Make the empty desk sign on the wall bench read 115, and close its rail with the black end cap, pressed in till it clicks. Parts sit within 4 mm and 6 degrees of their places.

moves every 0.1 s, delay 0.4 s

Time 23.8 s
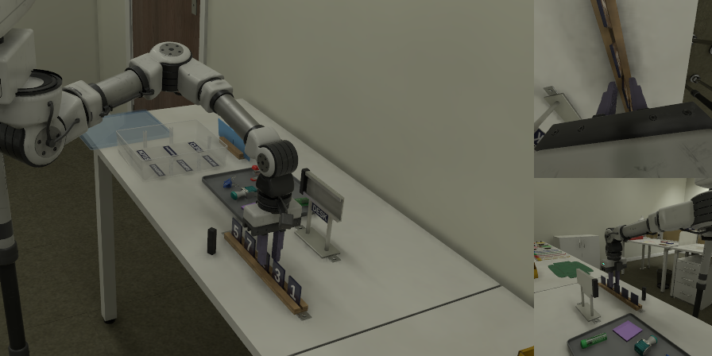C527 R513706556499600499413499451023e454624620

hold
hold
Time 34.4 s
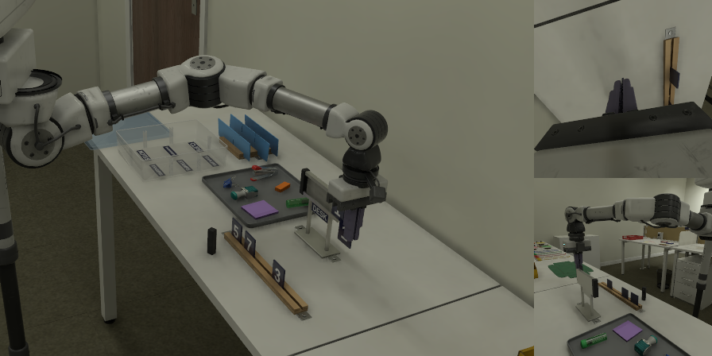C527 R557685553500600499413499451003e476623593

hold
hold
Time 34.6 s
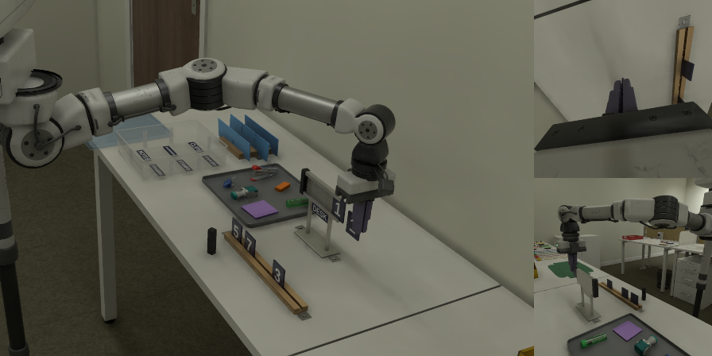C527 R559684560500600500413500451003e475623595

hold
hold
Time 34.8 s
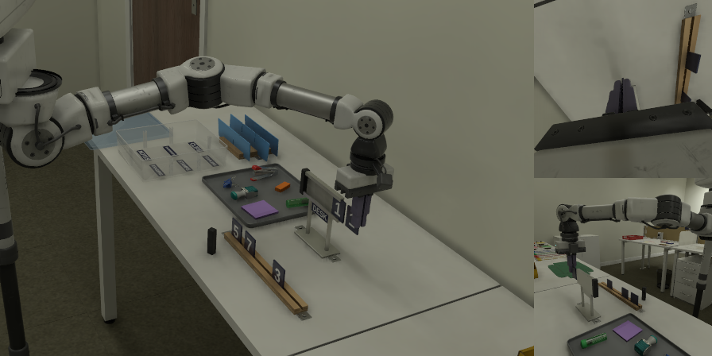C527 R558684563500600500413500451003e474623597

R499500501
R498501503
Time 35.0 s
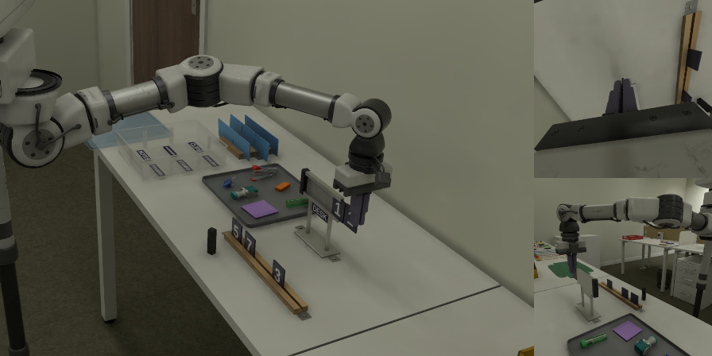C527 R558684563500600500413500451003e474623597

R497500505
R497500506
R497500505
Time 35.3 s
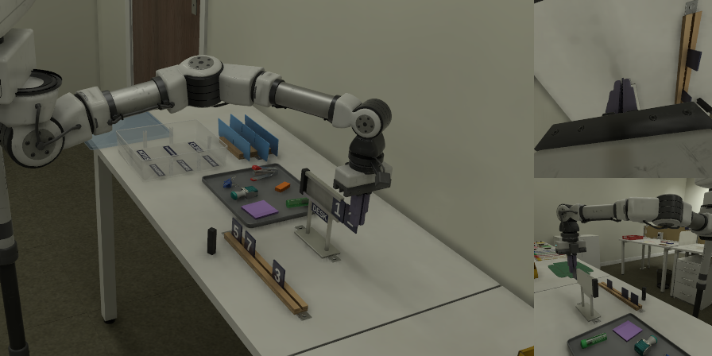C527 R558684563500600500413500451003e474623597

R497500505
R497500505
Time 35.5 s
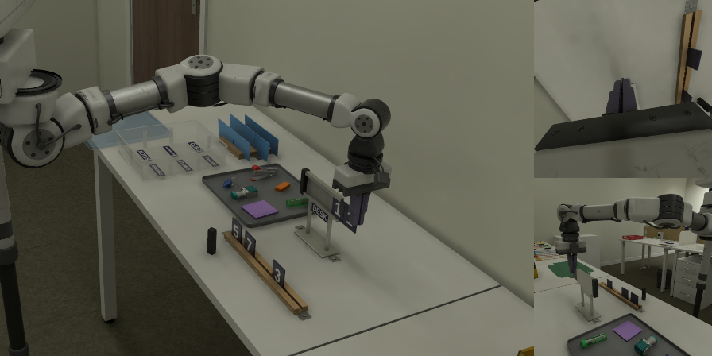C527 R558684564500600500413500451003e473623597

R497500505
R498500504
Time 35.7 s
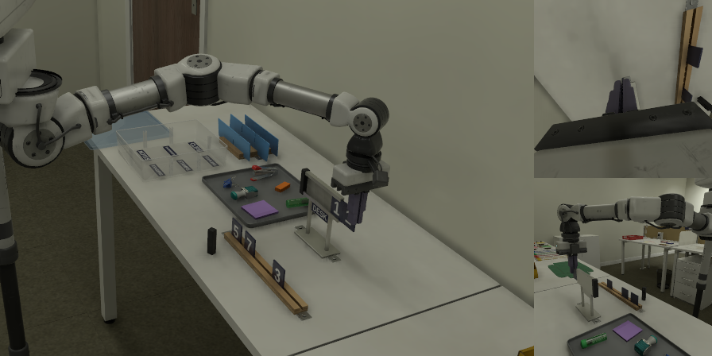C527 R557684565500600500413500451003e472623599

R498500503
R498500503
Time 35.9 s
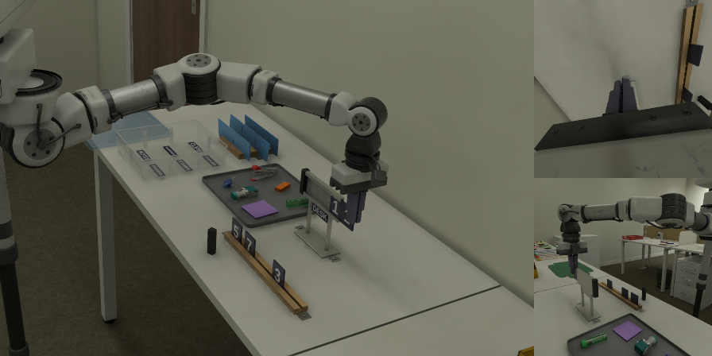C527 R556684566500600500413500451003e472622600

R498500504
R498500504
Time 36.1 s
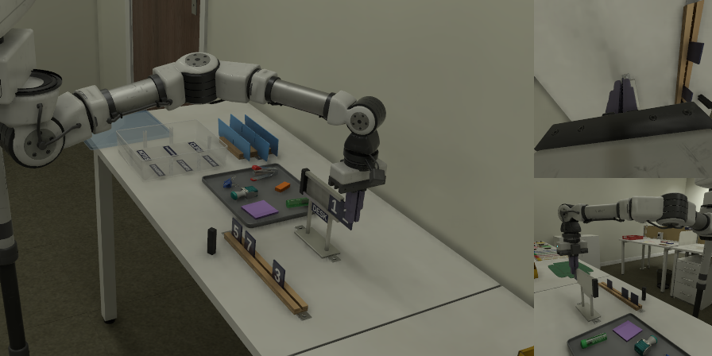C527 R556685567500600500413500451003e471622600

R497500505
R496500505
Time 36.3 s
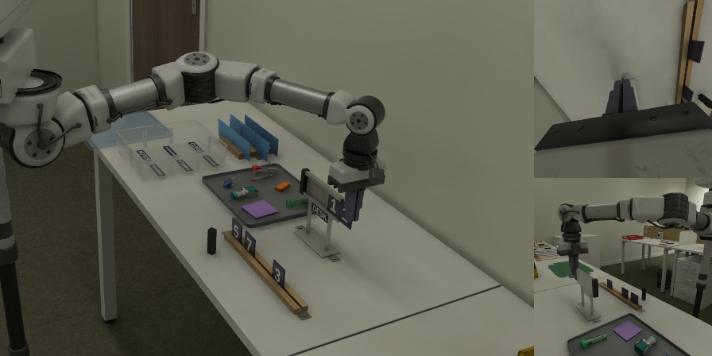C527 R555685567500600500413500451003e471622601

R496500506500499501500
R497500505
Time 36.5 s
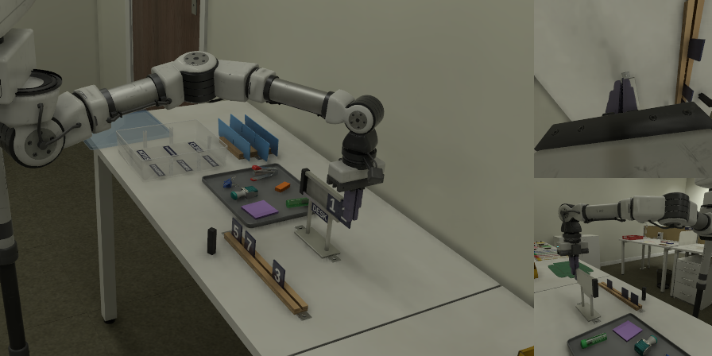C527 R555685568500600500413500451003e471622601

R497500505
R497500505
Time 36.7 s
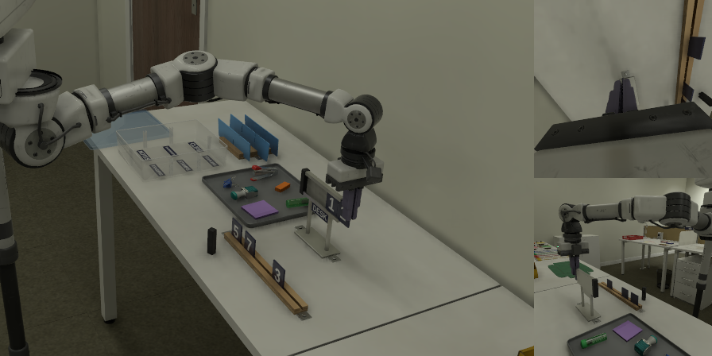C527 R554685569500600500413500451003e470622602

R497500505
R497500505
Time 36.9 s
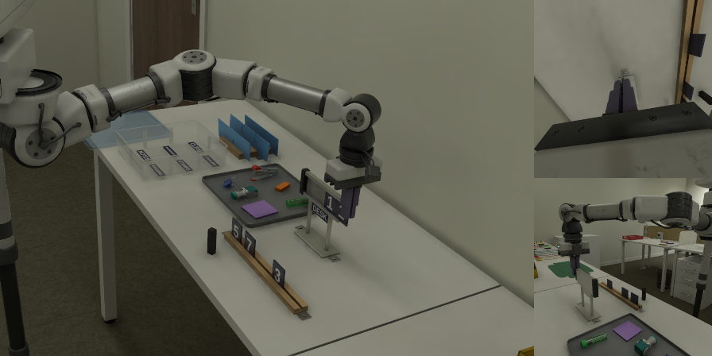C527 R554684570500600500413500450003e470622603

R497500504
R498500503500500500523
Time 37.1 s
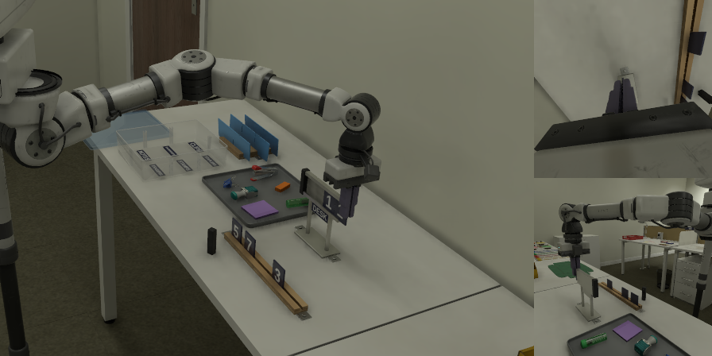C527 R553685571500600500413500450003e469622604

hold
hold
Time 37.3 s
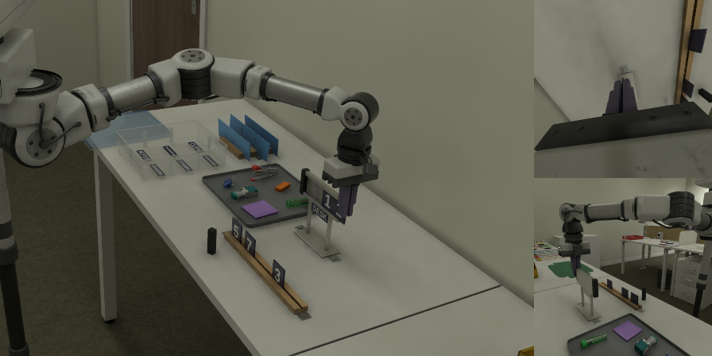C527 R553685573500600500413499450003e468622605

hold
hold
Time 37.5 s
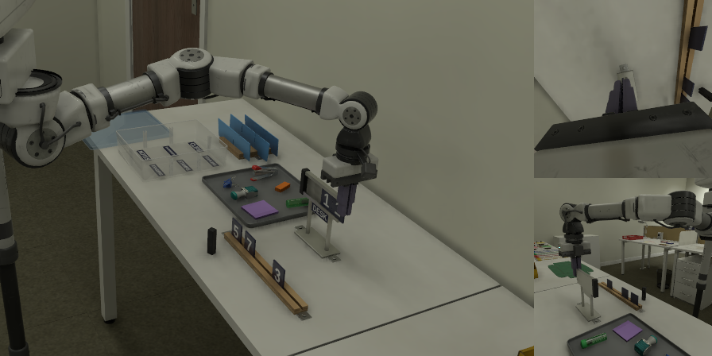C527 R552685573500600500413500450003e468622605

hold
hold
